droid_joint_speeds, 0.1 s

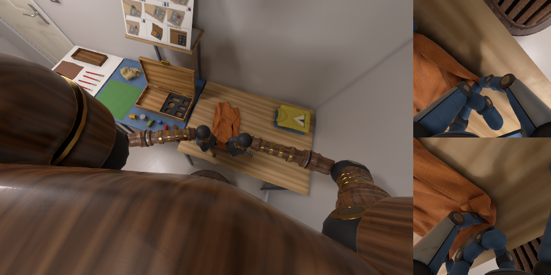R joints 51 51 -132 114 30 -72 -94, 410 -66 35, 11 9 -99, -99 1 -11, 3, tips 0 -9 178, 140 0 161, -1 14 180, 26 0 113. L joints 79 39 -138 119 22 -81 64, 380 100 40, 10 -9 -99, -99 2 -11, 0, tips 0 6 176, -26 0 114, 0 -13 180, -140 0 160. Torso joints 542. Base. Head 18 69. Camera 88 18 981, 34 11 -93, 31 -95 0

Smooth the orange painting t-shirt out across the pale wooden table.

[0.00, 0.00, 0.00, 0.00, 0.00, 0.00, 0.00, 1.00, 0.000, 0.000, 0.000, 0.000, 0.000, 0.000, 0.000, 0.000, 0.000, 0.000, 0.000, 0.000, 0.00, 0.00, 0.00, 0.00, 0.00, 0.00, 0.00, 0.94, 0.000, 0.064, 0.019, 0.000, 0.000, 0.000, 0.000, -0.065, 0.020, 0.000, 0.000, 0.000, 0.000, 0.000, 0.000, 0.00, 0.00, 0.00]
